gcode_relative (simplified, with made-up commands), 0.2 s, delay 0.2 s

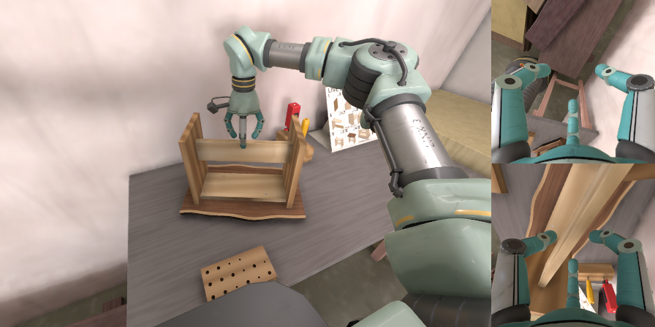R 585 -219 1112, -1 0 -100, 91 -41 -1, 55, tips 0 -36 147, 31 18 146, -31 18 147. L 365 748 1121, -2 2 -100, 59 81 0, 75, tips 0 45 146, 39 -23 146, -39 -23 146. Base. Head -22 41. Camera 104 -29 1451, 70 -29 -65, -38 -93 0

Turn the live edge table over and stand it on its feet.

T1 G91 G1 X-0.4 Y0.1 Z-26.9 A0.0 B0.0 C0.0 S55.7
T2 G91 G1 X0.0 Y0.0 Z0.0 A0.0 B0.0 C0.0 S74.4
